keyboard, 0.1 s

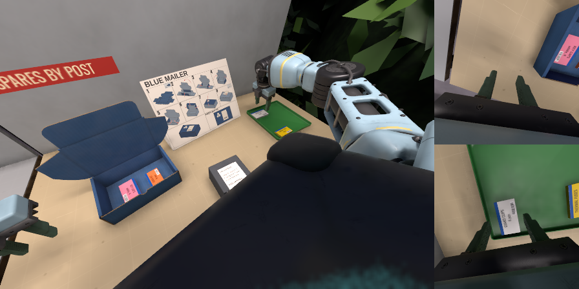R 244 439 682, 17 98 12, 51 1 -86, 66. L -398 378 57, 0 100 -1, 77 1 64, 40. Base. Head -40 48. Camera 509, 0 74 67, 100 0 0

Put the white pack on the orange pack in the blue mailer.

R> f8
